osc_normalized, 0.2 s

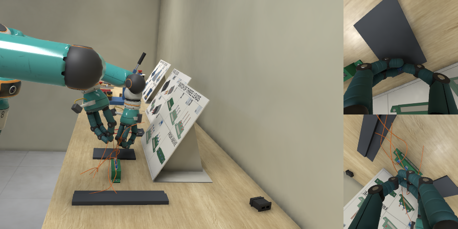R 448 -11 124, 38 -10 -92, -64 69 -34, 0, tips 0 -2 146, 12 2 147, -12 3 147. L 519 165 32, -8 -2 -100, 56 83 -6, 2, tips 0 12 130, 12 -3 129, -12 -12 131. Base. Camera 421 -1020 435, 21 95 -22, 98 -19 9

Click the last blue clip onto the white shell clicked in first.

[0.013, -0.038, -0.021, 0.000, 0.000, 0.000, 0.99, 0.000, 0.000, 0.000, 0.000, 0.000, 0.000, 0.000, 0.000, 0.000, 0.000, 0.000, 0.000, 0.000, 0.000, 0.000, 1.00, 0.000, 0.000, 0.000, 0.000, 0.000, 0.000, 0.000, 0.000, 0.000, 0.000, 0.000, 0.000]
